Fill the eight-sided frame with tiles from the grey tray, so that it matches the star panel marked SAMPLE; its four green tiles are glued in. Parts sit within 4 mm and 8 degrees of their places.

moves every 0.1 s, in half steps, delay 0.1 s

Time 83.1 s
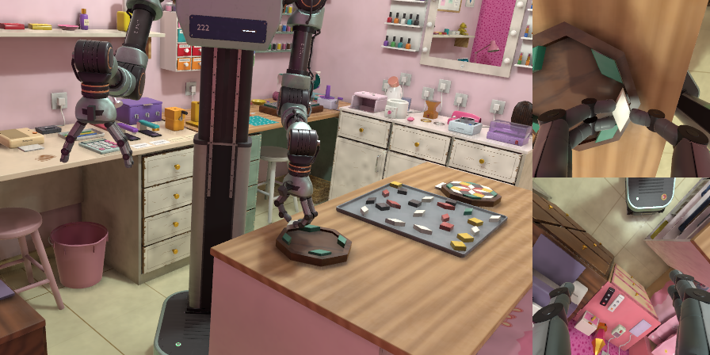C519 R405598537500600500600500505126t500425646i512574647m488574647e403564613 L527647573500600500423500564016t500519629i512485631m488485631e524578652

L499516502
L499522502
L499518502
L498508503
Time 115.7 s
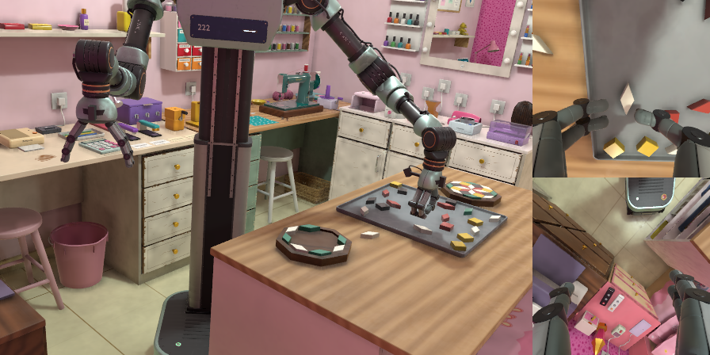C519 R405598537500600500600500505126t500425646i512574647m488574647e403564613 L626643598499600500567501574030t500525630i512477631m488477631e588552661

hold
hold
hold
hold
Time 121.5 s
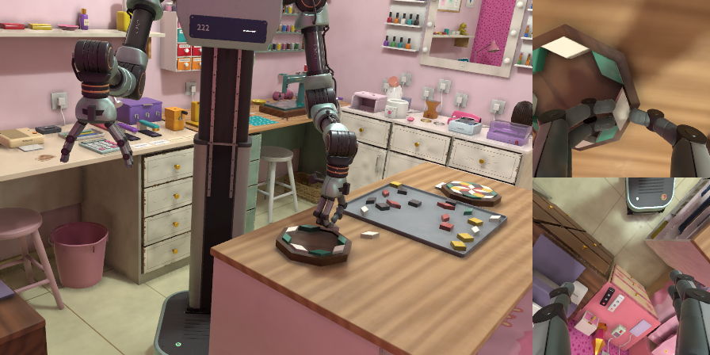C519 R405598537500600500600500505126t500425646i512574647m488574647e403564613 L553646576500600500564500577016t500518630i512485631m488485631e546576655

hold
L501498503
hold
L501500503
L500506500
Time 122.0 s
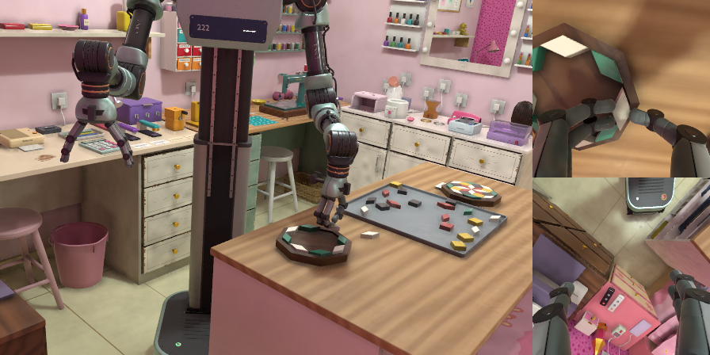C519 R405598537500600500600500505126t500425646i512574647m488574647e403564613 L553646576500600500564500577016t500518630i512485631m488485631e546576655

L500514500
L500522500
L501520503
L502512504
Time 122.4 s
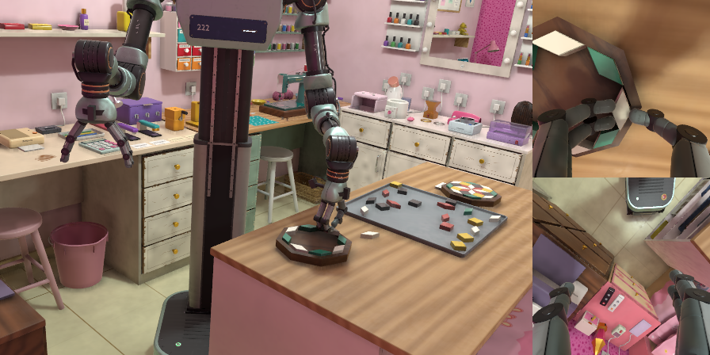C519 R405598537500600500600500505126t500425646i512574647m488574647e403564613 L553650576500600500564500577016t500518630i512485631m488485631e546576654

hold
L501500506
hold
L501498503
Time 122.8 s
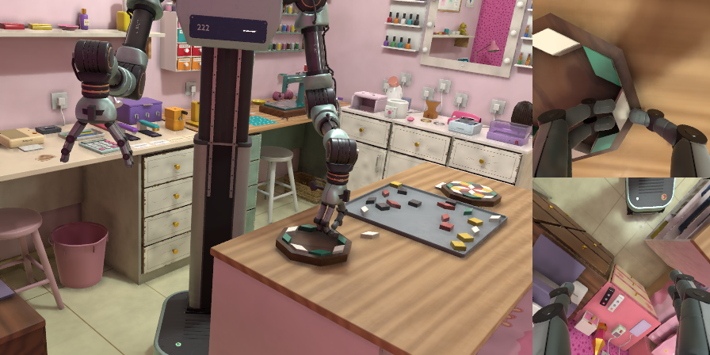C519 R405598537500600500600500505126t500425646i512574647m488574647e403564613 L554651576500600500564500577016t500518630i512485631m488485631e546576654

hold
Lt500496498i500504499m500503499
L501500503t500501500i500501500m500501500
Lt500502500i500498500m500498500
Lt500503500i500497500m500497500
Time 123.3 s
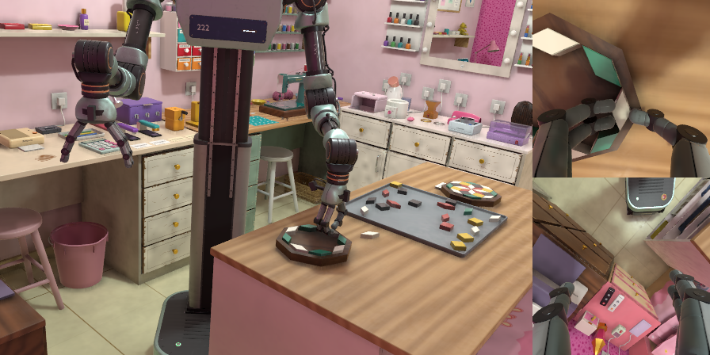C519 R405598537500600500600500505126t500425646i512574647m488574647e403564613 L554652576500600500564500577016t500518630i512485631m488485631e546576654

L501484503t500504500i500495500m500495500
L502458504t500510501i500490500m500490500
L519448519t500509500i500490500m500490500
L549462547i500492499
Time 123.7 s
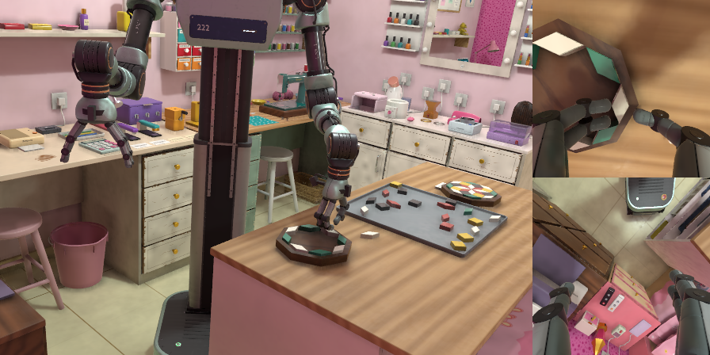C519 R405598537500600500600500505126t500425646i512574647m488574647e403564613 L554646576500600499564500577030t500525630i512478631m488478631e546576655

L571480568t500502499
L580490576
L578496575
L579498573
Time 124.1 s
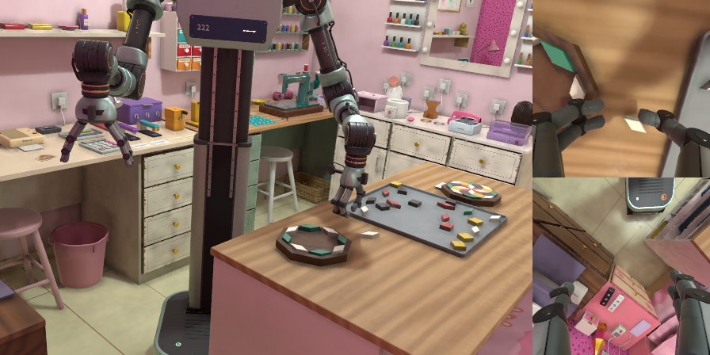C519 R405598537500600500600500505126t500425646i512574647m488574647e403564613 L569643590500600500564500577040t500529629i512472630m488473631e562572667

L579498573
L578498575
L580498576
L580498576500502500500
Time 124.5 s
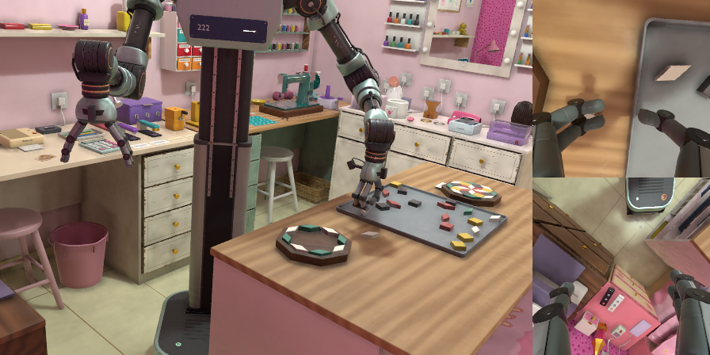C519 R405598537500600500600500505126t500425646i512574647m488574647e403564613 L586643606500600500564500577040t500529629i512472630m488472631e580558680

L580498576
L580498576
L577498574
L577496574
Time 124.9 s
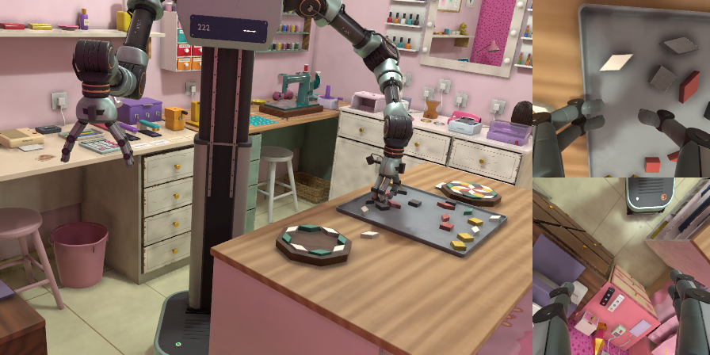C519 R405598537500600500600500505126t500425646i512574647m488574647e403564613 L603643622500600500565500576040t500529629i512472630m488472631e595539686

L580496576
L578496575
L579498577
L577498576500502500500
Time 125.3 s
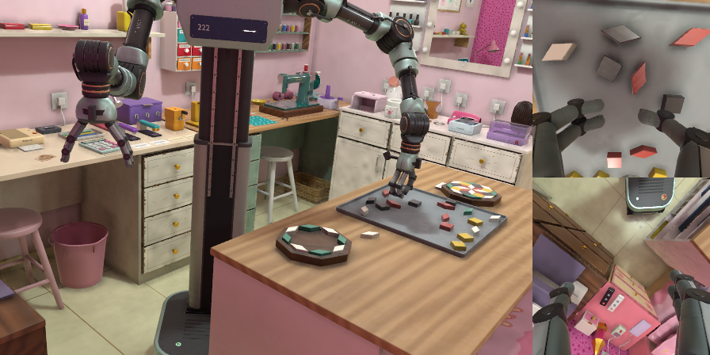C519 R405598537500600500600500505126t500425646i512574647m488574647e403564613 L620643638500600500565500576040t500529629i512472630m488472631e603522684

L571496568
L562496560
L544496544501500498500
L518498523
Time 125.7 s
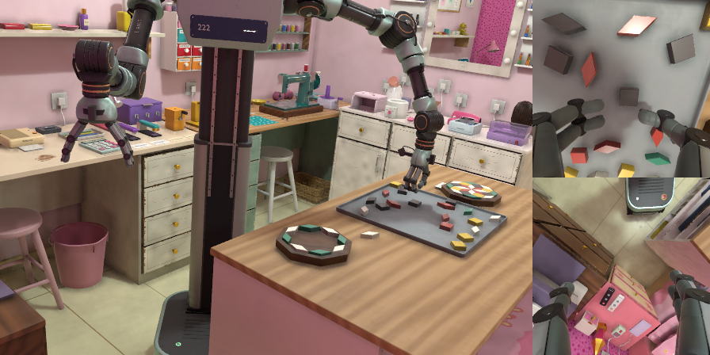C519 R405598537500600500600500505126t500425646i512574647m488574647e403564613 L635643651500600500565500576040t500529629i512472630m488472631e605517683

hold
hold
hold
L497496501
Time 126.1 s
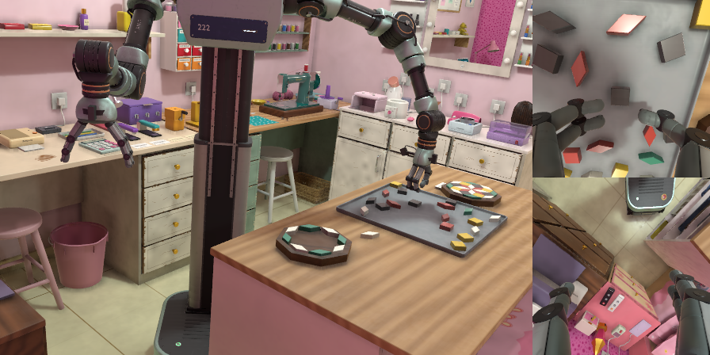C519 R405598537500600500600500505126t500425646i512574647m488574647e403564613 L636643653500600500565500576040t500529629i512472630m488472631e604518684

L497500501
L497524501
L496548502
L494554501
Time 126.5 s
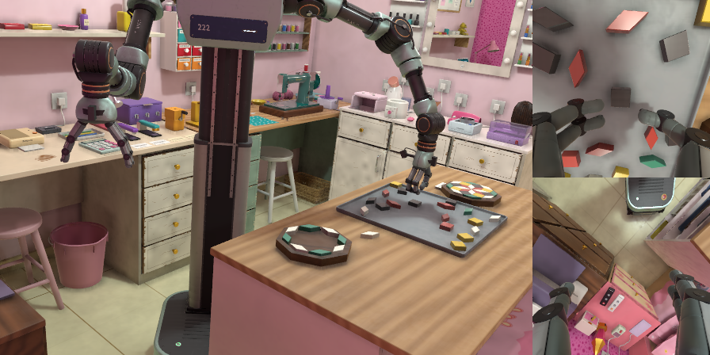C519 R405598537500600500600500505126t500425646i512574647m488574647e403564613 L636646652500600500565500576040t500529629i512472630m488472631e603522686

L494544501
L497526501
hold
hold
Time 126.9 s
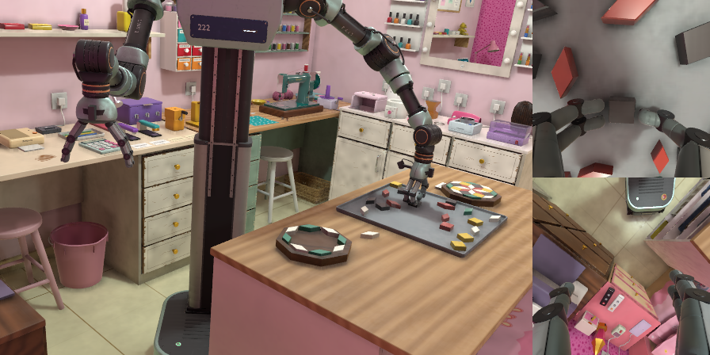C519 R405598537500600500600500505126t500425646i512574647m488574647e403564613 L636655652500600500565500576040t500529629i512472630m488472631e595537688

L498496503
Lt500494500i500503500m500504499
Lt500493500i500505500m500506499
hold
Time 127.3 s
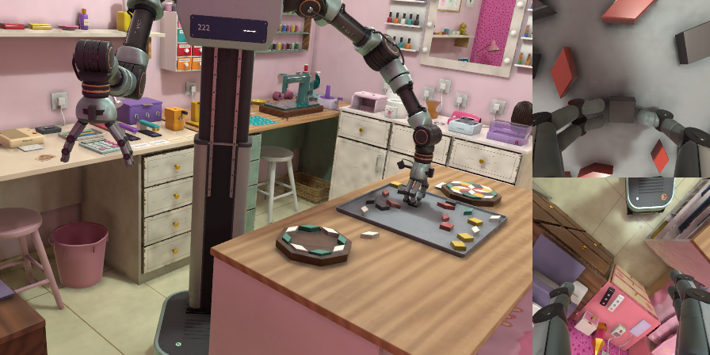C519 R405598537500600500600500505126t500425646i512574647m488574647e403564613 L635654652500600500565500576035t500526629i512473630m488474631e595537688

Li500505500m500505500
Li500505500m500505500
Lt500501500i500505500m500502500
Lt500503500i500505500m500499500
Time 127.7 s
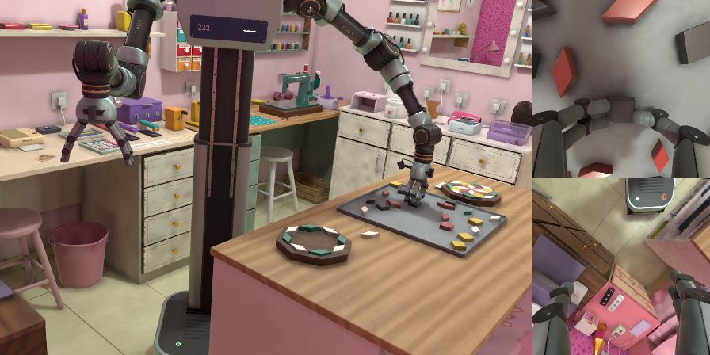C519 R405598537500600500600500505126t500425646i512574647m488574647e403564613 L635654652500600500565500576027t500523630i512479630m488479631e595537688

Lt500499499i500501500m500501500
Lt500495498i500502499m500504499
Lt500492496i500503498m500506497
Lt500492496i500505497m500506497
Lt500491496i500506497m500507497
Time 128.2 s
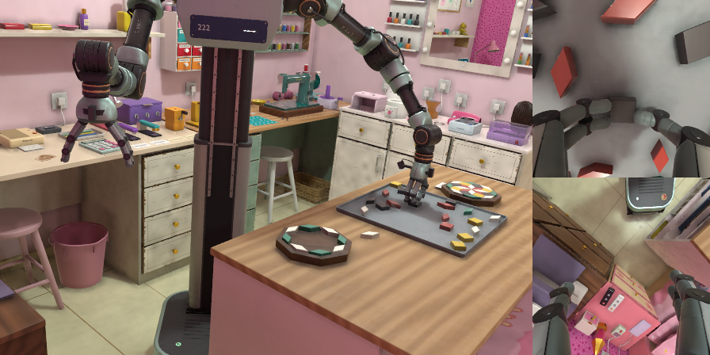C519 R405598537500600500600500505126t500425646i512574647m488574647e403564613 L636654652500600500565500576027t500524629i512480631m488480631e595537688

hold
L497496501
L499492502
L499468502
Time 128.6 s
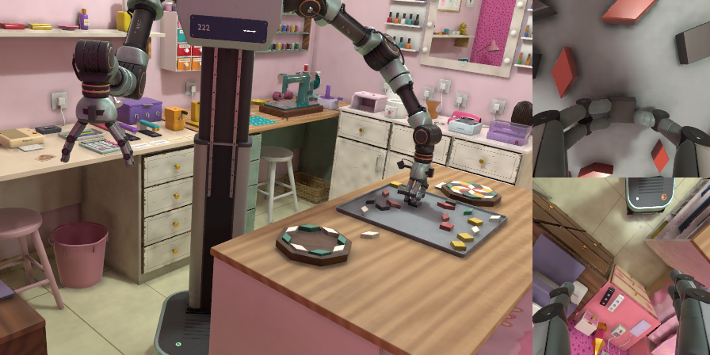C519 R405598537500600500600500505126t500425646i512574647m488574647e403564613 L635654652500600500565500576026t500524630i512480631m488480631e595536688

L497442498500498500500
L474440474500490500500
L447456446499480502500
L431474426499474502500
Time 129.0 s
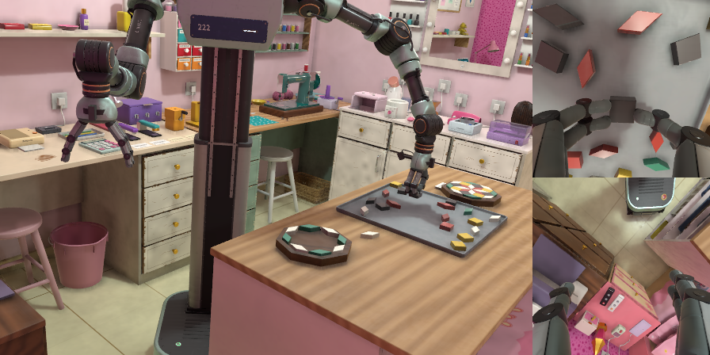C519 R405598537500600500600500505126t500425646i512574647m488574647e403564613 L632645649501600500561500579026t500524630i512480630m488480631e602523686

L426488419500470500500
L425496416500468500500
L425498416499468502500
L424498417499468502500
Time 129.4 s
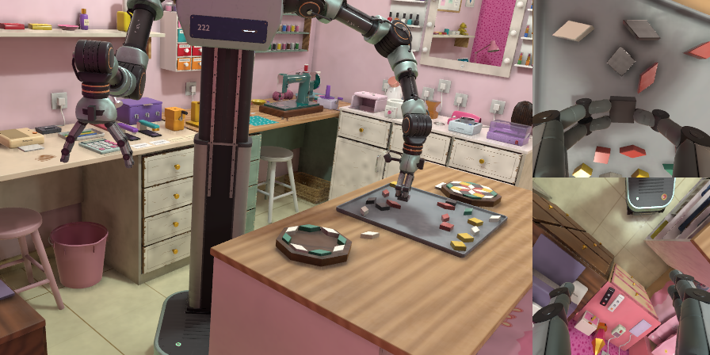C519 R405598537500600500600500505126t500425646i512574647m488574647e403564613 L617643631500600500543500590026t500524630i512480630m488480631e602525684

L423496415500468500500
L423496415500468500500
L425498416498468499500
L424498417498468499500
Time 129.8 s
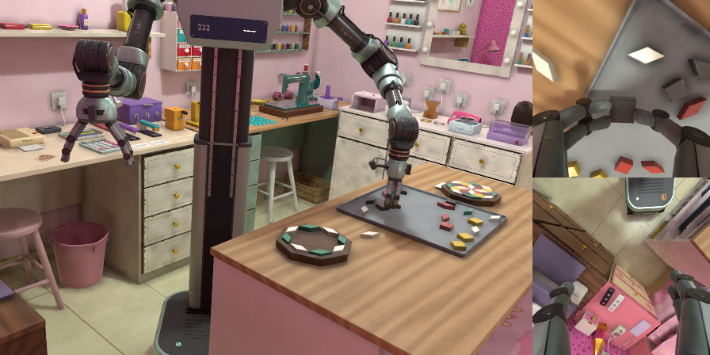C519 R405598537500600500600500505126t500425646i512574647m488574647e403564613 L602642612500600500521500598026t500524630i512480630m488480631e593543682

L424498417500470500500
L426498419500470500500
L423498415500468500500
L423496415498468499500
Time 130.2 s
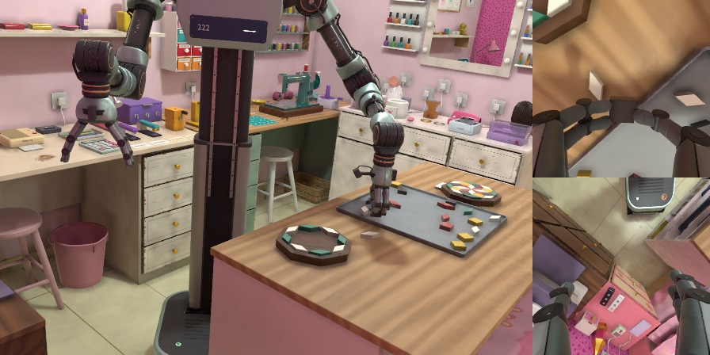C519 R405598537500600500600500505126t500425646i512574647m488574647e403564613 L586643594500600500497500600026t500524630i512480631m488480631e579561672

L424496417498470499500
L424498417500470500500
L426498419500470500500
L423498415500468500500
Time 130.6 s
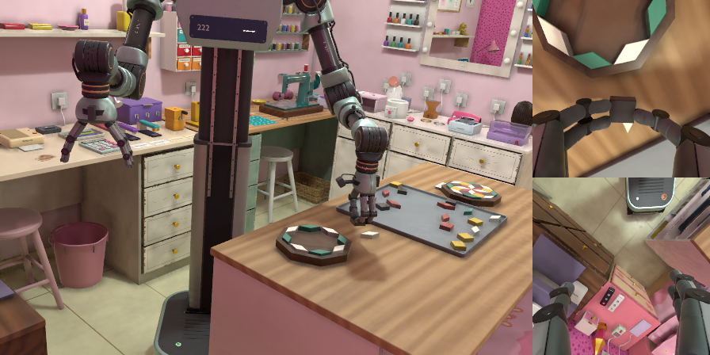C519 R405598537500600500600500505126t500425646i512574647m488574647e403564613 L571643576500600500475500597026t500524630i512480631m488480631e562571656

L425498416498468499500
L440508434498474499500
L456520454498482499500
L477518476
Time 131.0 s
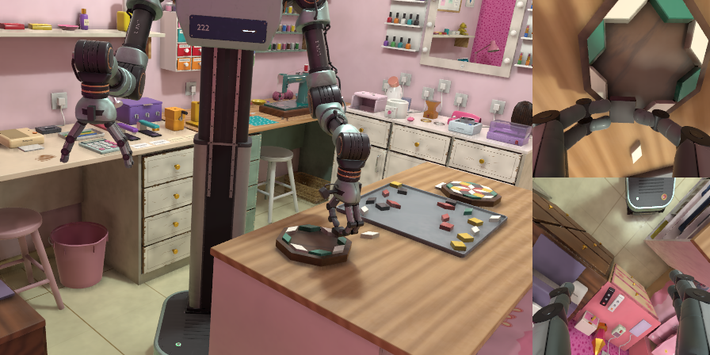C519 R405598537500600500600500505126t500425646i512574647m488574647e403564613 L557644559500600500456500590026t500524630i512480631m488480631e547572639

L494504494500498500500
hold
hold
hold
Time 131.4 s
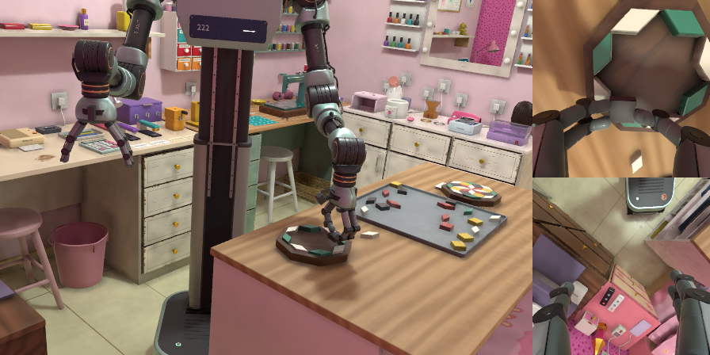C519 R405598537500600500600500505126t500425646i512574647m488574647e403564613 L555646557500600500453500589026t500524630i512480631m488480631e544571635

L499498502
L499502502
L499506502
L499512502
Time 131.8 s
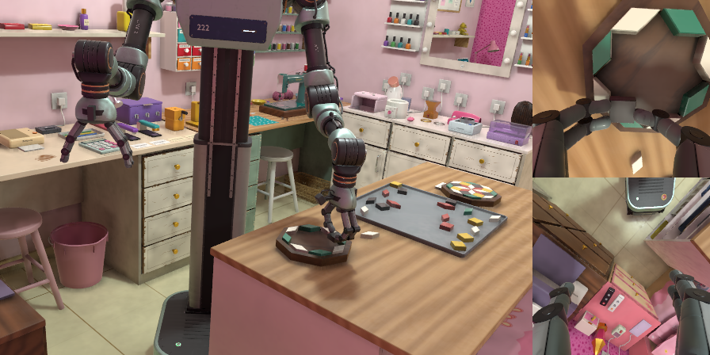C519 R405598537500600500600500505126t500425646i512574647m488574647e403564613 L555646557500600500454500589026t500524630i512480631m488480631e544571635

L499518502
L499516502
L502508501
hold
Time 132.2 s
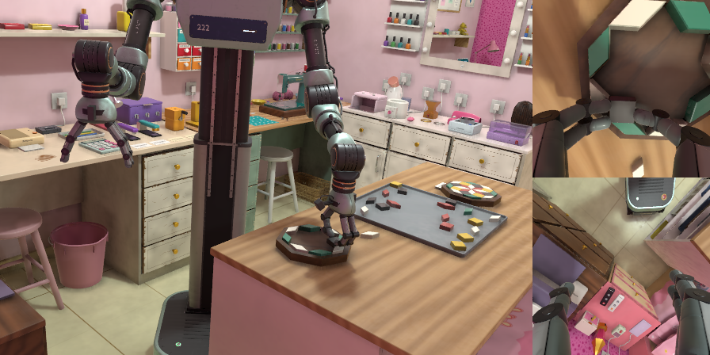C519 R405598537500600500600500505126t500425646i512574647m488574647e403564613 L555650557500600500454500589026t500524630i512480631m488480631e544571634

L503498502
hold
L501498503
hold
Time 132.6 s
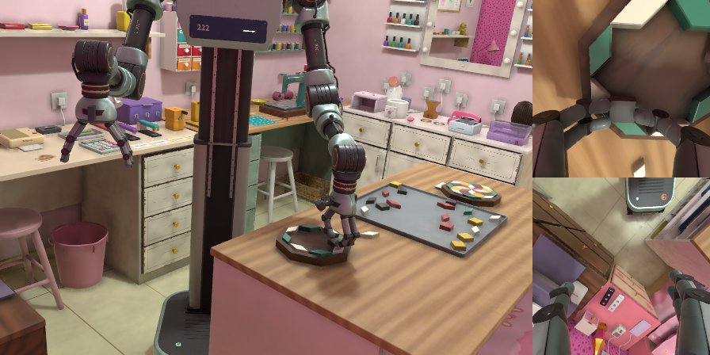C519 R405598537500600500600500505126t500425646i512574647m488574647e403564613 L555650557500600500454500589026t500524630i512480631m488480631e544571633

Lt500495498i500504499m500504499
L499498502t500499500i500501500m500501500
L499500502t500501500i500499500m500499500
Lt500503500i500497500m500497500
L502486504t500505500i500495500m500495500
L508460510t500505500i500493500m500493500
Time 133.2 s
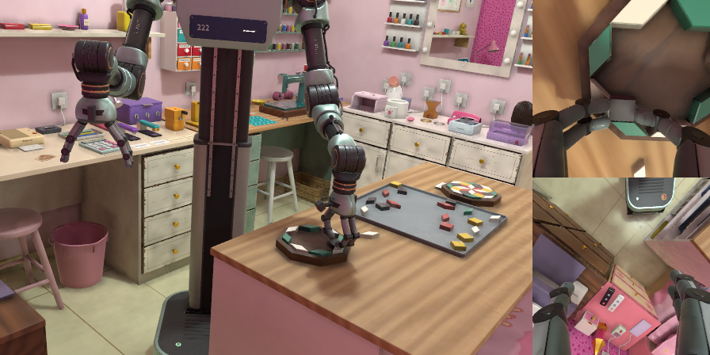C519 R405598537500600500600500505126t500425646i512574647m488574647e403564613 L555650557500600500454500589030t500525630i512478631m488478631e544571633

L527450524500496500500
L558466548500492500500
L582486565500488500500
L593496574500486500500
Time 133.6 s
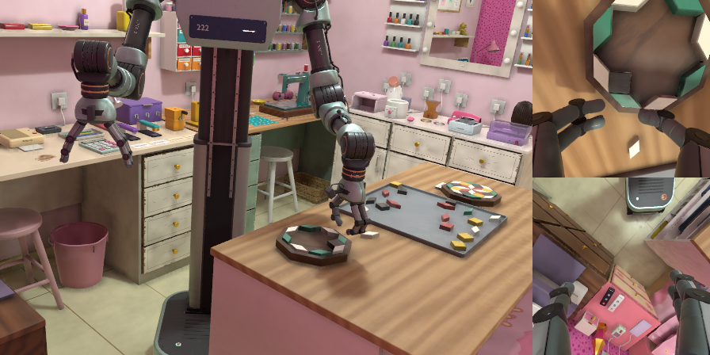C519 R405598537500600500600500505126t500425646i512574647m488574647e403564613 L564643564501600500450500587040t500529630i512472631m488472631e550572640

L590498570499486502500
L591498573500486500500
L590498570500486500500
L591498573500486500500
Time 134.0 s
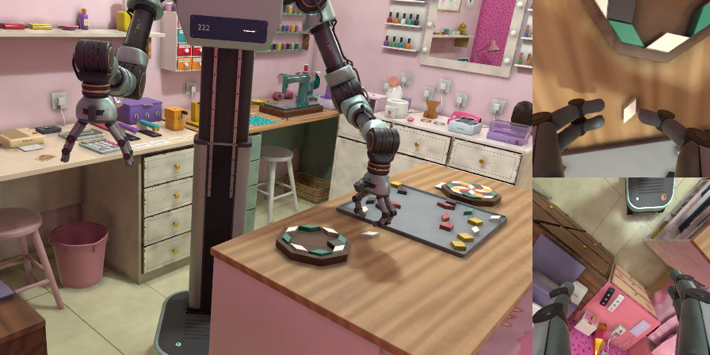C519 R405598537500600500600500505126t500425646i512574647m488574647e403564613 L583643579500600500441500581040t500530630i512472631m488472631e566569654

L588498571500488500500
L589498572500488500500
L591498573500486500500
L589498572500486500500
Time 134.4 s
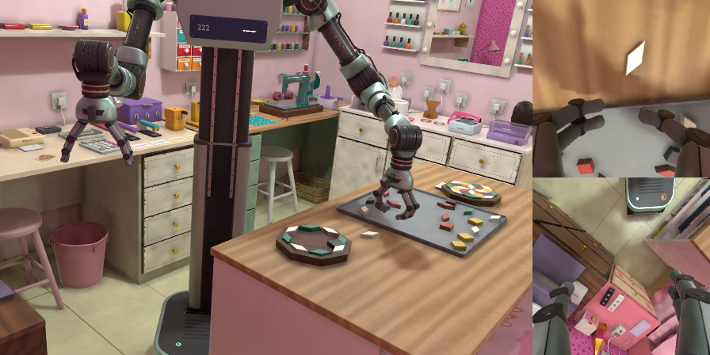C519 R405598537500600500600500505126t500425646i512574647m488574647e403564613 L602643594500600500434500575040t500530630i512472631m488472631e581559666

L589498572500486500500
L589496572500486500500
L588496571500486500500
L588498574500488500500
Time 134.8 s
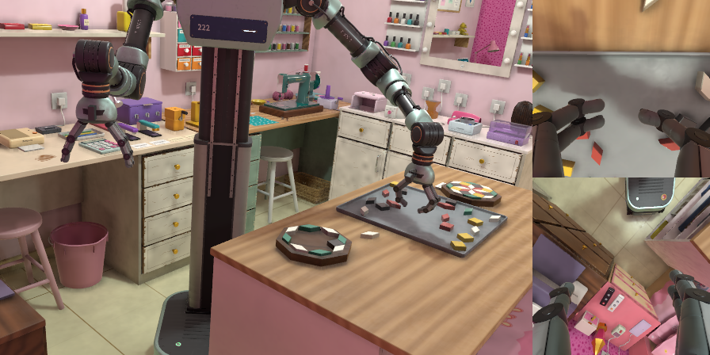C519 R405598537500600500600500505126t500425646i512574647m488574647e403564613 L622643609500600500426500568040t500530630i512472631m488472631e592547673

L583498568500488500500
L572496559500490500500
L551496543498492499500
L525498525
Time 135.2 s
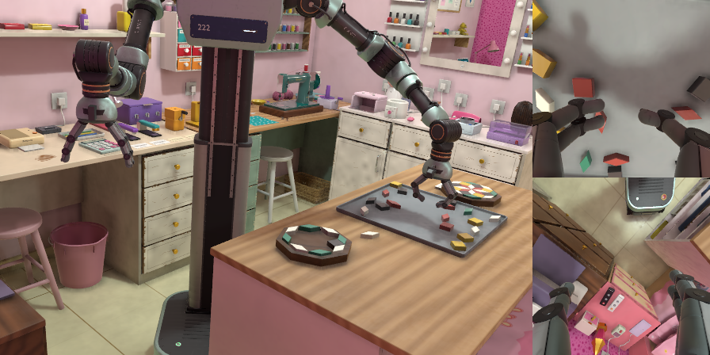C519 R405598537500600500600500505126t500425646i512574647m488574647e403564613 L638643622499600500421500561040t500530630i512472631m488472631e597540674

hold
hold
hold
hold
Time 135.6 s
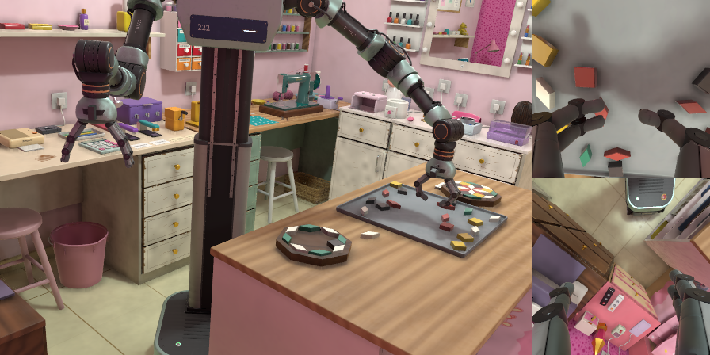C519 R405598537500600500600500505126t500425646i512574647m488574647e403564613 L640643624500600499420500561040t500530630i512472631m488472631e597540675

hold
L496496502
hold
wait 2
L497498501 B499501499
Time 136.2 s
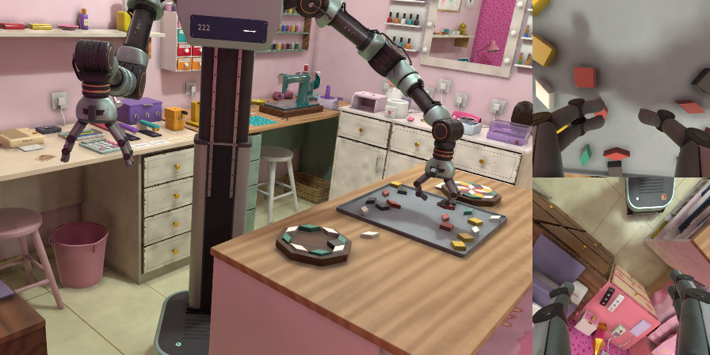C519 R405598537500600500600500505126t500425646i512574647m488574647e403564613 L640643624500600499420500561040t500530630i512472631m488472631e597539675

B493506495
B485514488
L500498507500500500500 B477523481
B470531474
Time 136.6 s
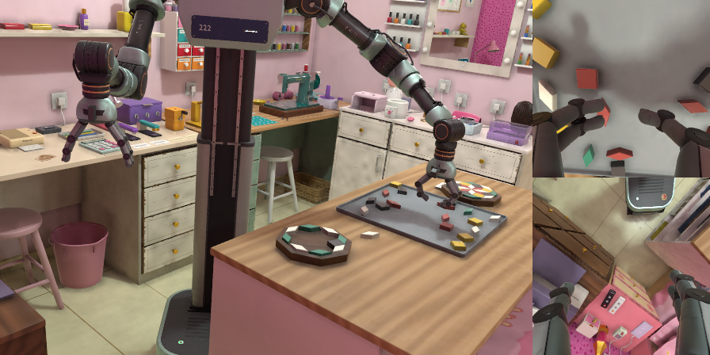C519 R405599542500600501600500503126t500425646i512574647m488574647e404564617 L641642623500600500422500562040t500530630i512472631m488472631e599539676

L505500508 B464537469
B459542465
B456545463
B453549459
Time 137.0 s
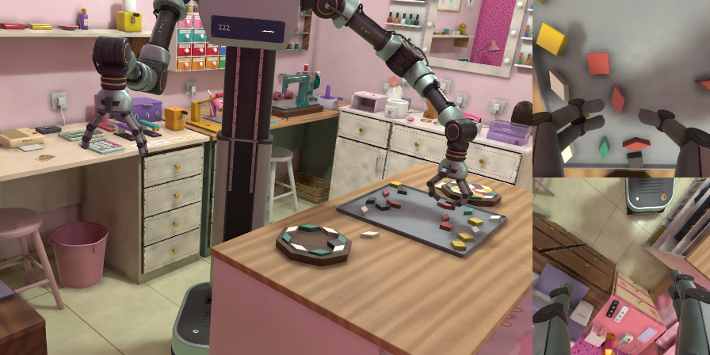C519 R409598566500600500600500493126t500425646i512574647m488574647e413564638 L652643625500600500428500569040t500530630i512472631m488472631e613539679

B454548460
B453549459
B455547460
B458543464
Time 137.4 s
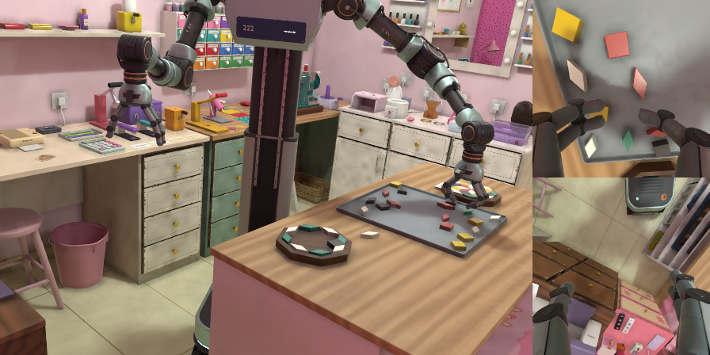C519 R416598594500600500598500482126t500425646i512574647m488574647e429564665 L664643623500600500437500578040t500530630i512472631m488472631e632540682

B463538468
B469531473
B476524479
B483516486
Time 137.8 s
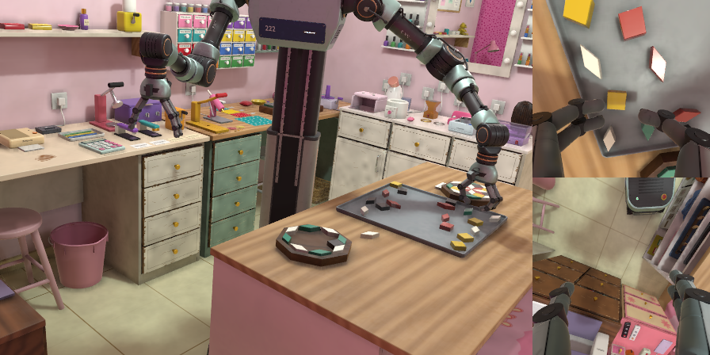C519 R424597615500600500596500473126t500425646i512574647m488574647e444564685 L674643622499600500444500583040t500530630i512472631m488472631e647540683

B491509493
hold
hold
hold
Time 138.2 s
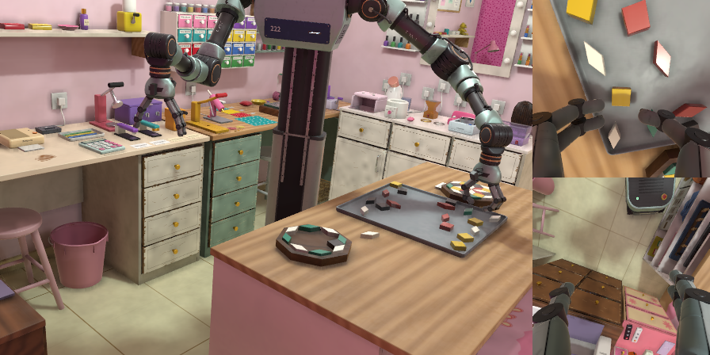C519 R425598619500600500596500471126t500425646i512574647m488574647e448564691 L675643621500600500446500584040t500530630i512472631m488472631e652539683

hold
hold
hold
hold
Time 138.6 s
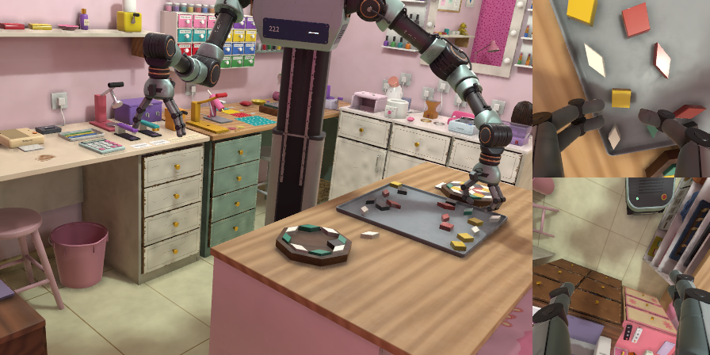C519 R425598619500600500596500471126t500425646i512574647m488574647e448564691 L675643621500600500446500584040t500530630i512472631m488472631e652540683

hold
hold
hold
L501526503
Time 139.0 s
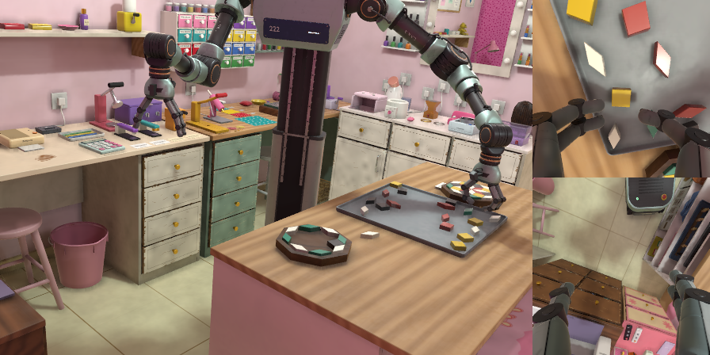C519 R425598619500600500596500471126t500425646i512574647m488574647e448564691 L675643621500600500446500584040t500530630i512472631m488472631e652539683

L501552503
L496558502
L497544501
L498522503
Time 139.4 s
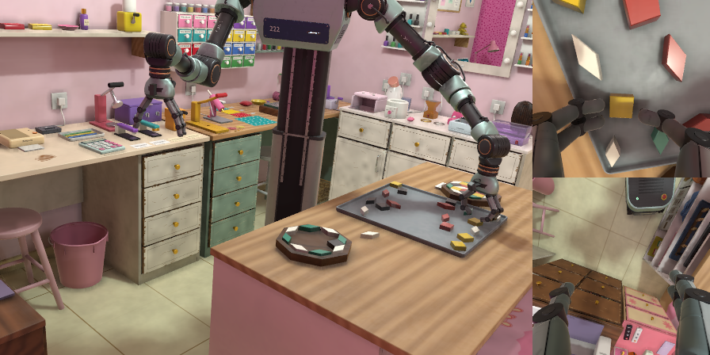C519 R425598619500600500596500471126t500425646i512574647m488574647e448564691 L675653621499600500446500584040t500530630i512472631m488472631e645548680

L498504503
L500498504
hold
hold
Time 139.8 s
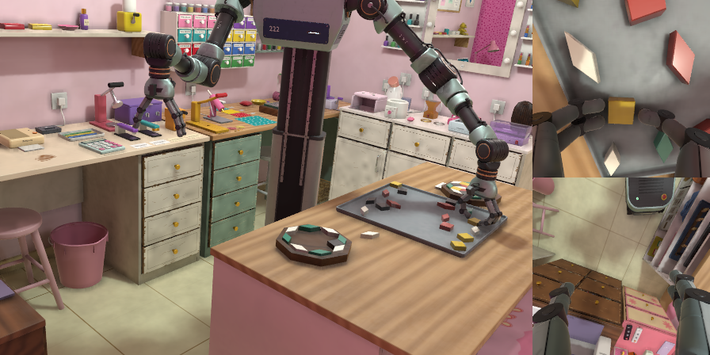C519 R425598619500600500596500471126t500425646i512574647m488574647e448564691 L675655621500600500446500584040t500530630i512472631m488472631e643550678

Lt500493500i500504500m500504500
Li500505500m500505500
Li500505500m500505500
Li500505500m500505500
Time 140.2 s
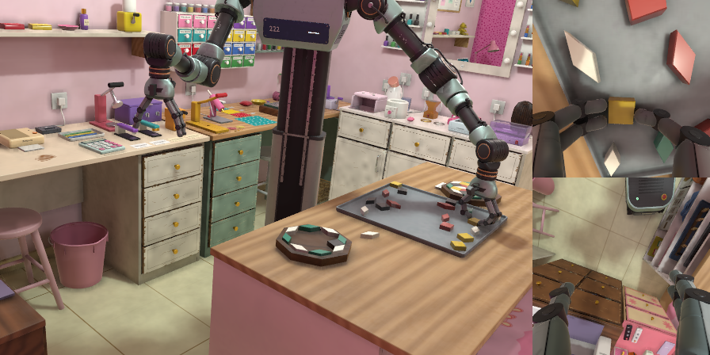C519 R425598619500600500596500471126t500425646i512574647m488574647e448564691 L675655621500600500446500584031t500524630i512476631m488476631e643550678

Lt500499500i500505500m500505500
Lt500503500i500501500m500502500
Lt500500498i500502499m500502499
Lt500498498
Lt500496499i500503499m500503499
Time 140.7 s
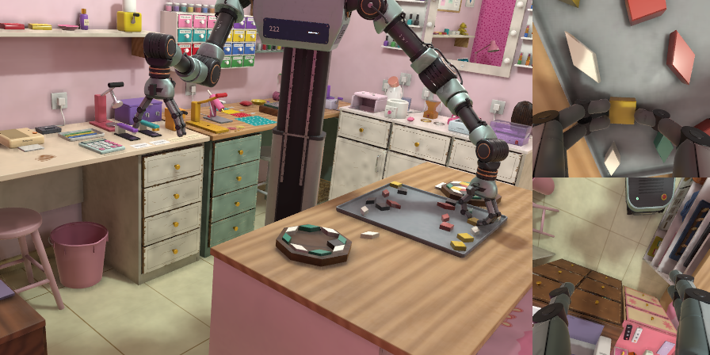C519 R425598619500600500596500471126t500425646i512574647m488574647e448564691 L675655621500600500446500584028t500524629i512479631m488479631e643550678

Li500503499m500503499
Lt500496499i500504499m500504499
L499496502t500495498
L499490502i500505499m500505499
L499474502t500494497i500505498m500505498
L497456501t500493497i500506498m500506498
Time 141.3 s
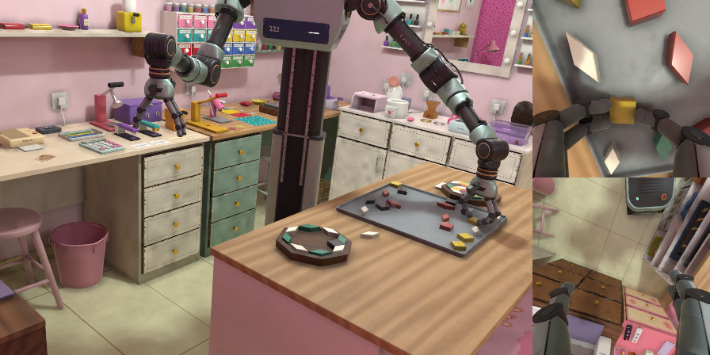C519 R425598619500600500596500471126t500425646i512574647m488574647e448564691 L675654621500600500446500584026t500524630i512480631m488480631e643550678

L485444493500508500500
L471444486500518500500t500492496i500507497m500507497
L457462478500526500500
L453484473500530500500t500491496
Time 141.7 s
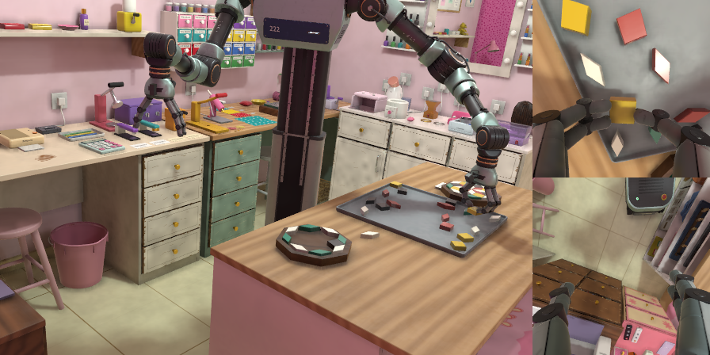C519 R425598619500600500596500471126t500425646i512574647m488574647e448564691 L671643619500600500453500588026t500524630i512480631m488480631e650542683

L456496475500526500500
L470496484500520500500
L484496492
hold
